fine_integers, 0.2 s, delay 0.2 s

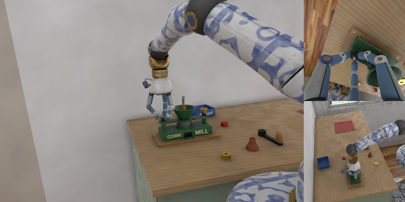R 621 176 102, 0 0 -100, 0 -100 0, 23, tips 0 -20 146, 16 10 146, -16 10 146. Base. Camera -213 364 369, 96 -17 -23, -19 -98 -8
62096,17624,10231,-31401,-77,14,2253,0,-2044,14627,1593,959,14579,-1608,968,14590,0,0,0

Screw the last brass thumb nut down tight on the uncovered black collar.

60544,16442,17390,-30948,-5328,-17,3699,0,-2545,14625,2320,1324,14676,-2338,1358,14688,2,5,3
